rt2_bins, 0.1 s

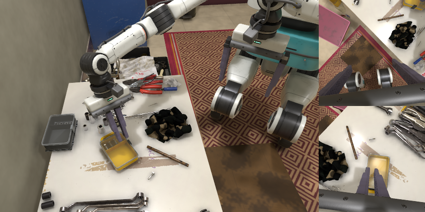R 618 -352 81, 10 30 -95, 92 -40 -3, 14. L 368 -60 251, 0 0 -100, 0 -100 0, 128. Camera 951 -2 707, -59 -36 -72, -52 86 -1

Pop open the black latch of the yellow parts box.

0 129 129 123 128 128 128 228 128 128 128 128 128 128 0
